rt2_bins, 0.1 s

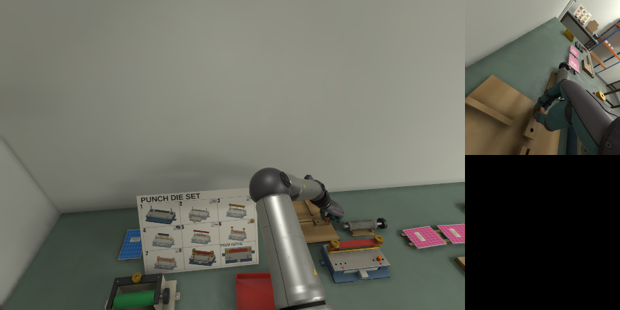R 584 -326 38, 0 -1 -100, 1 -100 1, 5, tips 16 36 124, 23 53 125, 6 57 125, -10 40 63, -21 39 57. Base. Camera 30 144 846, 79 -8 -61, -10 -100 0

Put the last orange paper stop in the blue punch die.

0 128 128 135 128 128 128 255 128 128 128 128 128 128 128 128 128 128 128 128 128 128 128 128 128 128
